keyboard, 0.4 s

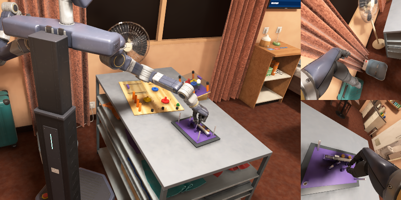R 360 835 1186, 0 100 0, 99 0 11, 0, tips 15 37 125, 16 54 126, 7 44 67, -10 41 59, -21 41 54. L -733 599 1650, 0 100 0, -28 0 -96, 96, tips 15 12 123, 21 -106 124, 4 -106 125, -13 -107 122, -28 -104 102. Base. Camera 924, 5 52 86, 99 -10 0

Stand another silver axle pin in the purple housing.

R> a1 f2
